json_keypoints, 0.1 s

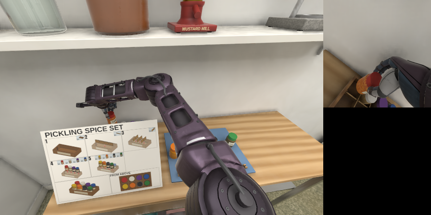R 638 -268 170, 0 0 -100, 72 -70 0, 35, tips 13 14 104, 20 61 105, 5 62 105, -8 36 47, -18 35 43. Base. Head -50 38. Camera 107 -69 606, 50 -60 -62, -77 -64 0
{"arm": {"points": [637.6, -268.4, 290.5, 618.1, -249.1, 170.4, 657.6, -287.5, 170.5], "thumb": [12.6, 13.9, 104.2], "index": [19.9, 60.9, 105.2], "middle": [4.6, 62.2, 105.1], "ring": [-8.2, 35.5, 47.2], "little": [-18.4, 35.1, 42.6]}, "base": [0.0, 0.0, 0.000], "head": [-0.871, 0.668]}

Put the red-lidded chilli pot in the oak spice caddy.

{"arm": {"points": [639.4, -267.5, 280.6, 624.3, -253.8, 160.6, 653.3, -282.0, 160.6], "thumb": [13.3, 31.8, 100.3], "index": [18.9, 52.8, 103.5], "middle": [4.6, 53.9, 102.4], "ring": [-8.3, 35.2, 47.5], "little": [-18.1, 35.1, 42.6]}, "base": [0.2, 0.0, 0.000]}
